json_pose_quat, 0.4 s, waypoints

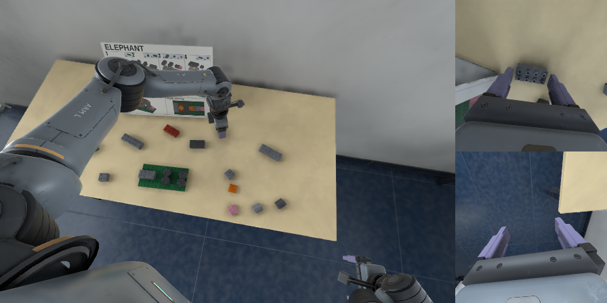R 329 -330 137, 0 0 -100, 84 54 0, 94. L 532 319 34, 0 0 -100, -65 -76 0, 72. Base. Camera 205 34 863, 29 22 -93, 60 -80 0
{"right": {"position": [0.329, -0.330, 0.137], "rotation": [0.000, -0.479, -0.878, -0.002], "gripper": 0.094}, "left": {"position": [0.532, 0.319, 0.034], "rotation": [0.001, -0.937, 0.348, 0.001], "gripper": 0.072}, "base": [0.000, 0.000, 0.000]}

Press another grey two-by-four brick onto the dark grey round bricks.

{"left": {"gripper": 0.047}}
